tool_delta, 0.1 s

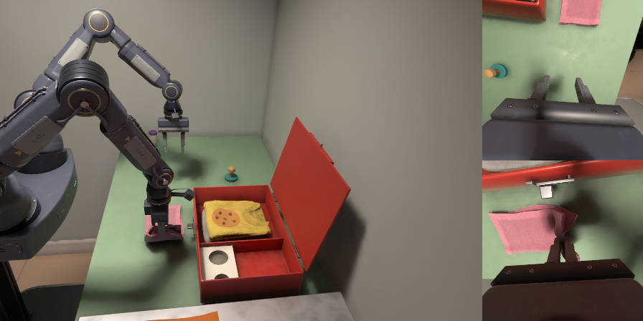R -192 746 815, -1 100 10, 16 10 -98, 8. L -208 651 1155, 3 98 -19, -99 0 -17, 51. Base. Camera 815, 4 51 86, 100 -7 0

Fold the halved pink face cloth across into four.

R500486492497500500497 L495498498500501500500
